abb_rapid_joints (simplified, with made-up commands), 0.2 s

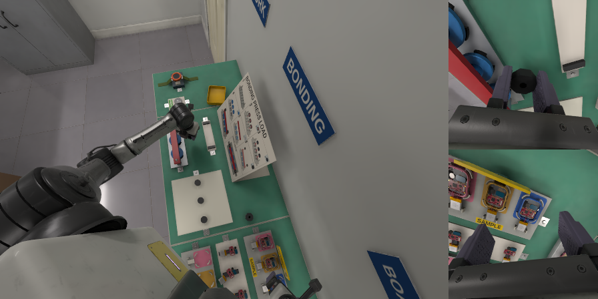R joints -44 2 3 139 0 -85 4, 160 -265 117, 18 -6 -98, -7 -100 5, 94. L joints -3 36 -7 99 36 -91 34, 378 405 79, 0 -1 -100, 38 -92 1, 33. Torso joints 622. Base. Head 41 69. Camera 202 37 845, 27 24 -93, 65 -76 0
T_ROB_R: MoveAbsJ [-44.0,2.4,2.9,139.1,0.2,-85.0,3.5], v10, fine, tool0;
T_ROB_R: g_MoveTo 94.0;
T_ROB_L: MoveAbsJ [-2.9,36.3,-7.2,99.4,36.0,-90.6,33.7], v10, fine, tool0;
T_ROB_L: g_MoveTo 32.6;
Set_torso [621.8];
Set_base [0.0,0.0,0.0];
Set_head [40.8,68.7];

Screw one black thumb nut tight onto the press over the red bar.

T_ROB_R: MoveAbsJ [-44.0,2.4,2.8,139.0,0.1,-85.0,3.5], v10, fine, tool0;
T_ROB_L: MoveAbsJ [-2.7,36.3,1.1,95.0,36.2,-92.0,44.0], v300, fine, tool0;
T_ROB_L: g_MoveTo 28.8;
